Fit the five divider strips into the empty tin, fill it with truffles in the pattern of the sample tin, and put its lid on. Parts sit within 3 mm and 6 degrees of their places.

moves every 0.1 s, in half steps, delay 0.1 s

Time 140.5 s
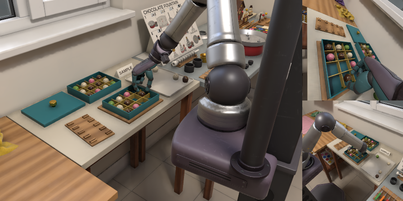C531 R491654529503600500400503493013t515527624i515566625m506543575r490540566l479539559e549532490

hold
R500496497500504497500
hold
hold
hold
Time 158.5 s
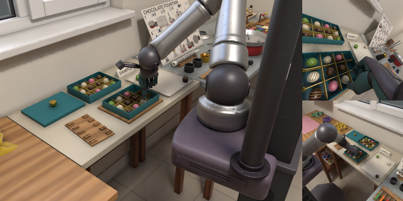C531 R494650514501600500495500600016t514525625i515567626m506544574r490540566l479539559e563539495

R568494571503454498500t500501500
R571500574503452498500e584494459
R571502574503452498500e572496463
R569504576503452498500e558496467
R571506574502452496500e530488470
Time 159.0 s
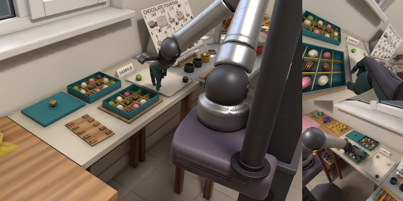C531 R507648529502600502464499593015t515525625i515568626m506544574r490540566l479539559e580535486

R568506574502452496500
R568504574503452498500
R566500575504452499500
R566498575504452499500e406470508
R566496575505452496500
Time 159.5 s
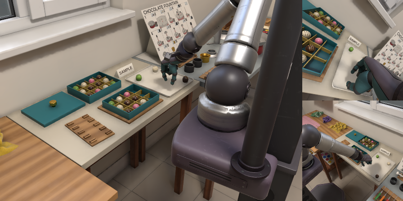C531 R522650544504600505435499576015t515525624i515568626m506544574r490540566l479539559e577530481

R570500573502454496500
R571504572502454496500
R569506568502454496500
R559504558502460496500
R546502545502468496500
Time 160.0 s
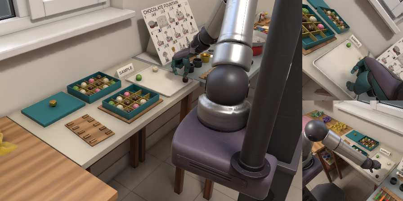C531 R535650560503600508413499550015t515525624i515568626m506544574r490540566l479539559e569532488

R528500527
hold
R504498502500498500500
hold
hold
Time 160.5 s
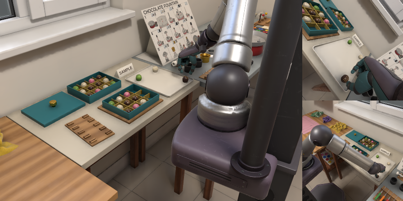C531 R541650566504599510407500537015t515526624i515568626m506544574r490540566l479539559e570537492

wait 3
R499498498
hold
hold
R499512498
R499526498
R499538498
R500538497
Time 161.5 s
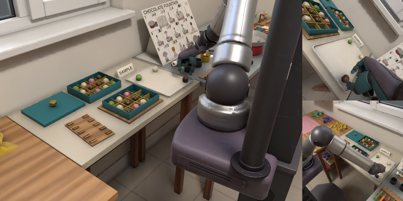C531 R541652567504599509407500537015t515526624i515568626m506544574r490540566l479539559e570538492

R499526496
R500512497
hold
hold
hold
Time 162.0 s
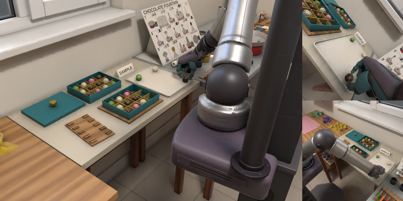C531 R541657566504599509407500537015t515526624i515568626m506544574r490540566l479539559e572541495

R499500498
R498500497
hold
R499500496
hold
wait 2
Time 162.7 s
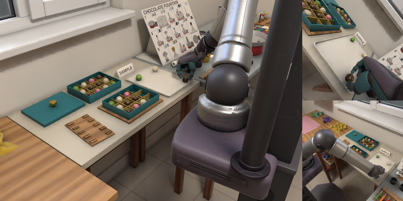C531 R541657566504599509407500537015t515526624i515568626m506544574r490540566l479539559e572541495

Rt500505500i500494500
hold
Rt500505500i501493500
Ri501495499
Rt501506498i501493497m500500497r500500497l500500498
hold
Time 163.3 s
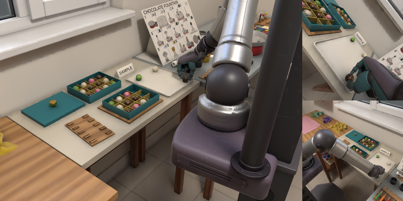C531 R541657566504599509407500537012t515527625i515564627m506544574r490540566l479539559e572541495

R502496499t501510498i501491498m500500497r500500497l501500497
R499492498m500500497r500500497
R499488498t500509499m500500497r500500497l501501498
R499484498
R500476497t500508498m500500497r500501498l500501498
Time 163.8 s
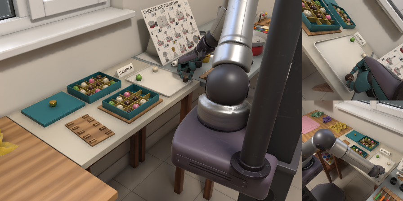C531 R541657566504599509407500537010t515529625i515564626m506544569r490540562l479539556e572541494

R500460497
R494442495501498502500
R467436482500492500500
R435442464500484500500e463456470
R403462448500478500500e455462476
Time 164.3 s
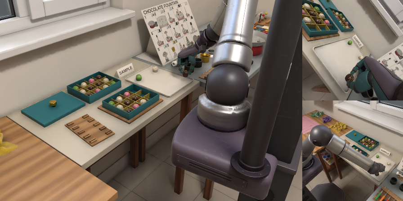C531 R540649566503599510407500536010t515528625i515563626m506544567r490541560l479540554e570536491

R386480438500474500500
R377494432500472500500
R374498432500472500500
R373500430500472500500
R373500430500472500500
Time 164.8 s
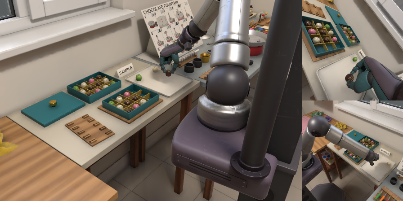C531 R517644554502599510402500519010t515528625i515563626m506544567r490541560l479540554e561530487

R373500430501470502500
R376502431501470502500
R382512436501472502500
R397526442500476500500
R430548460500484500500
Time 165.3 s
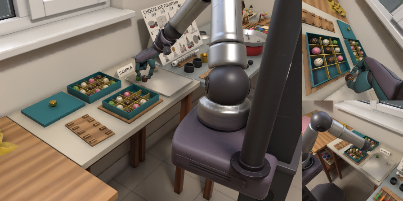C531 R491645540500599511400500498010t515528625i515563626m506544567r490541560l479540554e551530488

R464562479
R490558493
R500544497
hold
R502510499
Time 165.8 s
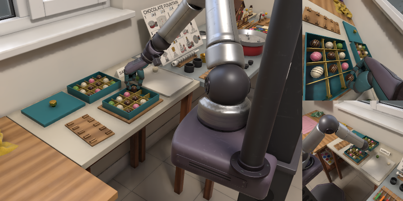C531 R482655536499599511400500491010t515528625i515563626m506544567r490541560l479540554e548536494

hold
hold
hold
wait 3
R503498498
hold
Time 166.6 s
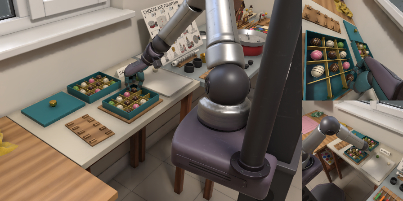C531 R482657536499599511400500491010t515528625i515563626m506544567r490541560l479540554e548538495

hold
hold
R502500499t501506499i501494499
Rt500502500i500498500
Rt500499500i500501500
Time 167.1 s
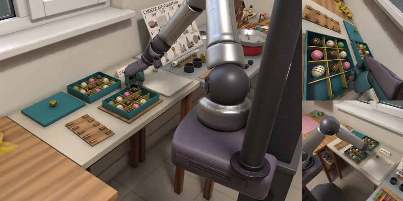C531 R482657536499599511400500491010t515529625i515564626m506544567r490541560l479540554e549537495

R502498499t500496500i500503499
R502496499
R502488499t500496500
R502470499t500495500i499502500e490478480
R505452506500502500500
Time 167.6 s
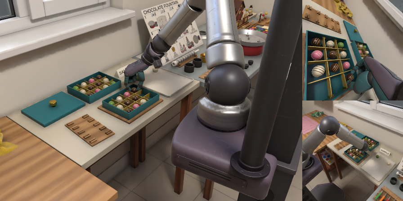C531 R482656536499599511400500491012t515528624i515566626m506544566r490541560l479540554e549537495

R516448535499506498500t499496500
R530456573496512498500t499498500
R544476605493516498500t500502500m500500502r500500502l500500502
R551492622493518498500t500504500i500499500m500501504r500500503l500498503
R556502628493518498500r499500504
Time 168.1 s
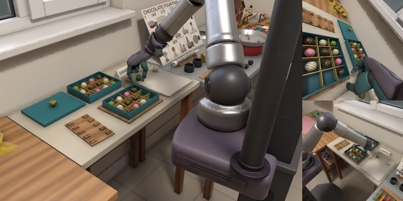C531 R486648545500600509400500497017t515523625i515567626m506544567r491541560l479540554e547534492

R554504629493520498500m500501504l500499503
R554504629495520496500t500501500r500500502
R554506629495520496500r500500502
R556506628495520496500m500500502l500500501
R552506623495520496500
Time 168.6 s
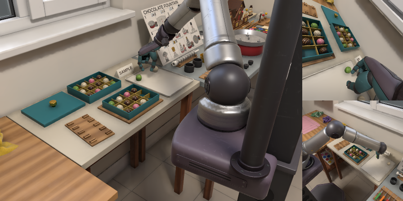C531 R497649572503600503401503510014t515527625i515567626m507545572r490541565l478539558e546547502

R545504604495516496500
R534502579496512498500m500499501
R520500547
R510498523500504500500
hold
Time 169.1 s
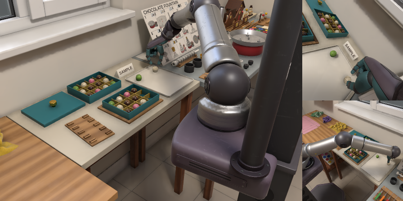C531 R506650592505600499402505521013t515527625i515567626m507544574r490541565l478539559e545564510

hold
R500498497
hold
R500506497t500499500i500501500
R500518497
R500532497
R500538497
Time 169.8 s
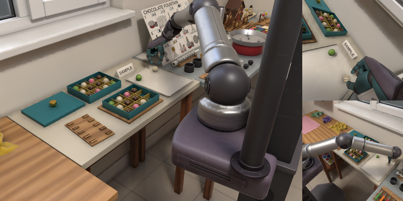C531 R506651593505600499402505521014t515527625i515567626m507544574r490541565l478539559e545566511

R500532497
hold
hold
hold
hold
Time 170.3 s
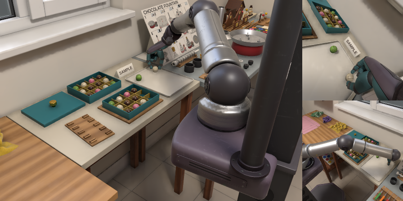C531 R506657593505600499402505521014t515526625i515567626m507544574r490541565l478539559e545569512

Rt500506500i500494500
hold
Rt500503500i500496500
Rt500505498i501494498
Rt500506498i501493498m500500497r500500497l501501498
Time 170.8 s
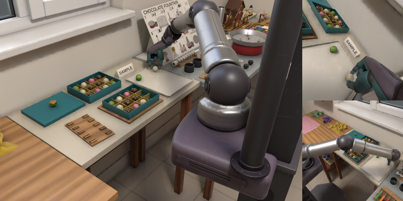C531 R506657593505600499402505522012t515528625i515565626m507543574r490541565l478539559e545569512

Rt501509498i502491498
Ri501492498m500500497r500500497l501501497
Rm500500497r500500497
R500494497
R500492497m500500497r500501497l500500498
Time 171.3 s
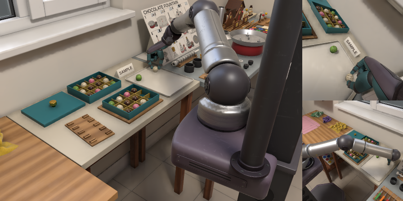C531 R506657593505600499402505522010t515529625i515564626m507544570r490541562l479540556e545569512

R500486497
R502480499
R500466497
R500450497
R496438478502498499500m500500499l500501499
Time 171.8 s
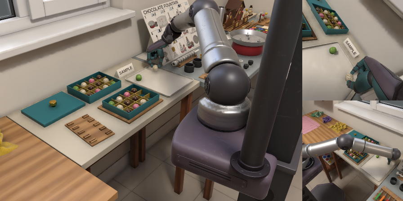C531 R506655593505600499402505522010t515529625i515564626m507544568r490542559l479540554e545567511

R489438446502494499500e495416466
R480450407500490500500
R473470380500486500500
R469488366500484500500
R469498358500484500500
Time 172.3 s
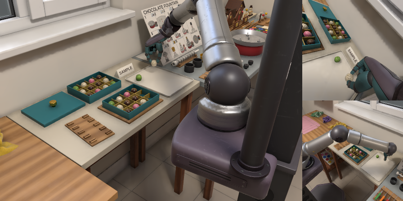C531 R504644582505600500402505517010t515529625i515564626m507544567r490542559l478541553e545551504

R468500357500482500500
R468500357498482501500
R468502357497482500500
R468502357497484500500
R470506363500484500500e497454452
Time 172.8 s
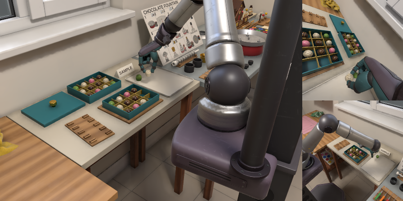C531 R497644553505600500400505505010t515529625i515564626m507544567r490542559l478541553e547535492

R472518373500486500500
R478536401500488500500
R487556440
R495562474
R501554492
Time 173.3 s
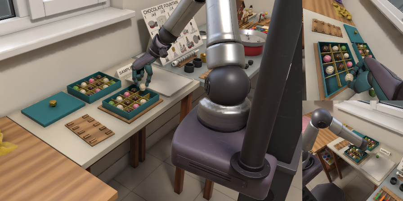C531 R491649530505600501400505496010t515529625i515564626m507544567r490542559l478541553e546529487

R500534497
hold
R502504499
hold
hold
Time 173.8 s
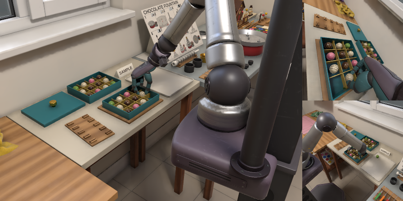C531 R491657529505600501400505495010t515529625i515564626m507544567r490542559l478541553e547533491

R502500499t500504499i500497499
Rt501500500i500499500
Rt500498500i500502500
R502498499t500497500i500502500
R502494499i500502500
R502488499
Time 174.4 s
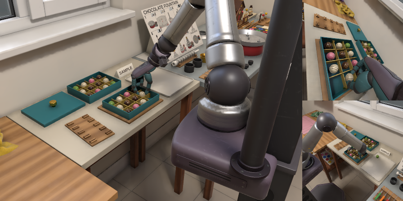C531 R491657529505600501400505495012t515528625i515566626m507544567r490542559l478541553e547534491

R503468500
R500450507t500498500
R494448542
R490460583t499500500m500500502r500500502l500500501
R486482618t500501500m500500505r500500503l500499504
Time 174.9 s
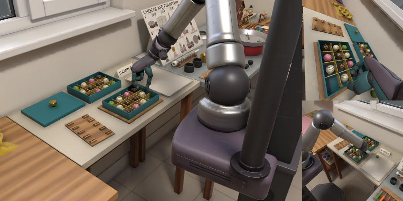C531 R491650532505600501400505495015t515525625i515567626m507544567r490542559l478541553e547530488

R486498635t500502500r500500503
R486506641500502500500i500499500m499500505r500500503l500500503
R485508636m499500502l500500502
R489508616m499500502r500500502
R490506587
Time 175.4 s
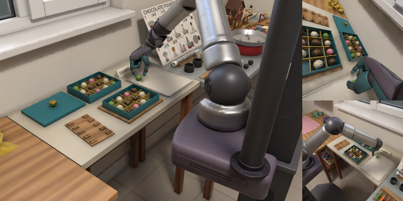C531 R488650560505600500400505496013t515527625i515566626m506543573r490542563l478540558e541543498

R497502552r500499501l501500501
R498500524m500500501r500499501
Rr500499501l501499501
Rr500499501
hold
Rr500500501
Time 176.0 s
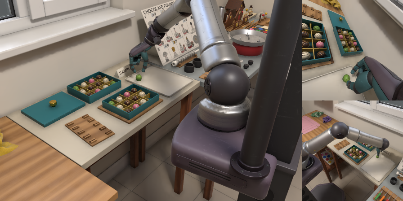C531 R487651569505600500400505496013t515527625i515566626m506543574r490540566l479539560e538552504

R499504498t500499500i500502500
R499518498
R499530498
R500538497t500499500
R500532497
hold
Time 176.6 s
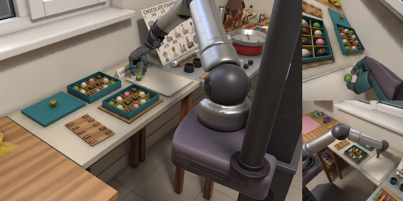C531 R486656569505600500400505496015t515526625i515568626m506543574r490540566l479539560e538554505

hold
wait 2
Rt500506500i500493500
hold
Rt500506500i500492500
Rt500504499i500494498
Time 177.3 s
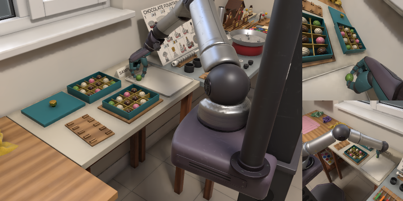C531 R486657569505600501400505496011t515528625i515565627m506543574r490540566l479539560e538555506

R502500499t501507498i501492497m500500497r500500497l500500498
hold
Ri501494498m500500497r500500497l501500497
R500498497m500500497r500500497
R500494497m500500497r500500497l501501497
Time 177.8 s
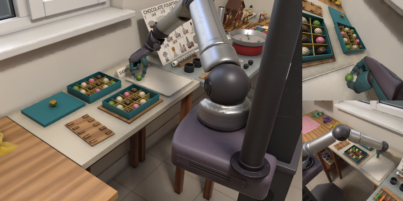C531 R486657569505600501400505496010t515528625i515563626m506544571r490540563l479539557e538555506

R500492497
R500486497m500500497r500501498
R500480497l500501499
R500468497
R500452497
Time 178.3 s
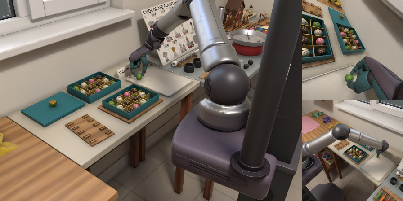C531 R486655569505600501400505496010t515529625i515563626m506544567r490541560l479540554e538554505

R506442481e499456476
R514438452500498500500
R523450418500496500500
R531468392500494500500
R536486375498494501500
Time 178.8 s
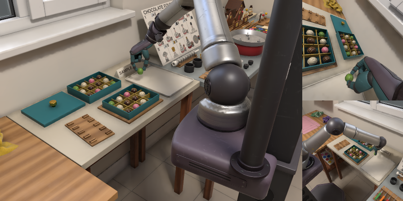C531 R489645561505600501400505495010t515529625i515563626m506544567r490541560l479541554e540544499

R539498368497494500500
R539500368499494498500
R538502367500494500500
R536508375500494500500
R533522388500494500500
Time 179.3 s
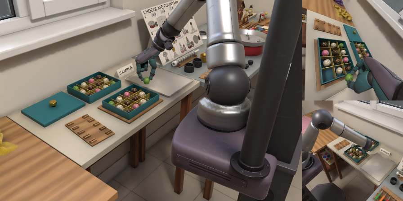C531 R496644535505600501401505491010t515529625i515563626m506544567r490541560l479541554e547529487

R525540416
R516558451
R507560480
R502550493
R500530497
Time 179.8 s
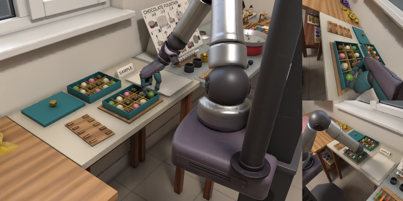C531 R500654522505600501401505489010t515529625i515563626m506544567r490541560l479541554e553528486

R502514499
R500504500500500500500
hold
hold
hold
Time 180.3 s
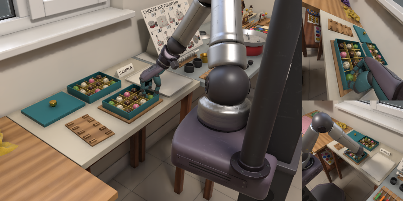C531 R500657522505600501401505489010t515529625i515563626m506544567r490541560l479541554e553531489

R502500499t500505499i501496499
Rt500502500i500499500
Rt500499500i500501500
R502498499t500497500i500502500
R502494499
R502488499
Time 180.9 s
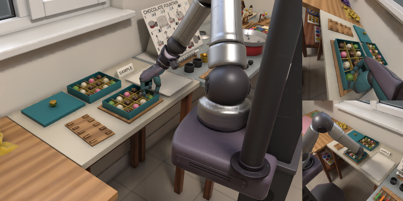C531 R500657522505600501401505489011t515528625i515565626m506544567r490541560l479541554e553531489

R502468499e490480477
R502448499e488466464
R500432497t499498500
R500434497t499500500m500500502r500500502l500500501
R500452497t500501500r500499504
